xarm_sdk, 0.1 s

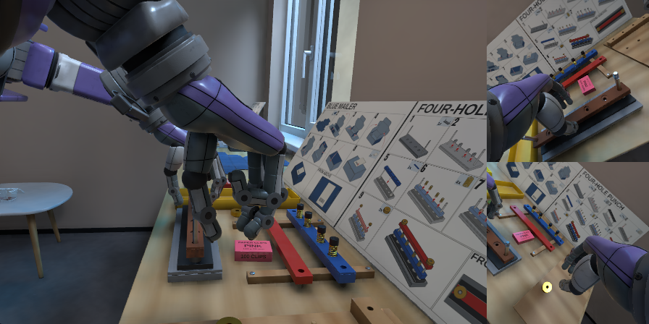R 489 -248 133, 0 0 -100, 96 28 0, 20, tips 15 29 124, 24 64 125, 7 64 125, -10 40 66. L 459 -2 82, 0 0 -100, -100 2 0, 36, tips 15 -21 124, 24 -72 125, 6 -72 125, -10 -40 66. Base. Camera 448 -521 247, 18 97 -19, 98 -18 4
right.set_servo_cartesian([489.4, -247.8, 132.8, 179.9, -0.1, 106.0])
right.set_gripper_position(178)
right.move_thumb(15.0, 29.4, 124.0)
right.move_index(23.9, 64.3, 125.4)
right.move_middle(6.6, 64.5, 125.1)
right.move_ring(-9.8, 40.3, 65.8)
left.set_servo_cartesian([459.3, -2.3, 82.3, 179.8, 0.1, -91.1])
left.set_gripper_position(315)
left.move_thumb(14.7, -21.5, 124.2)
left.move_index(23.8, -72.3, 125.1)
left.move_middle(6.0, -71.7, 125.2)
left.move_ring(-10.0, -40.4, 65.9)
base.move(0.0, 0.0, 0.0)

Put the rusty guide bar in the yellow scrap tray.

right.set_servo_cartesian([487.2, -251.9, 132.6, 179.8, -0.1, 106.3])
right.set_gripper_position(181)
right.move_index(23.8, 64.7, 125.3)
right.move_ring(-9.8, 40.8, 65.5)
left.set_servo_cartesian([459.6, -2.1, 82.3, 179.8, 0.1, -91.1])
left.set_gripper_position(316)
left.move_thumb(14.8, -21.0, 124.2)
left.move_index(23.3, -73.0, 125.1)
left.move_ring(-10.1, -40.9, 65.6)
base.move(-0.1, 0.0, 0.0)
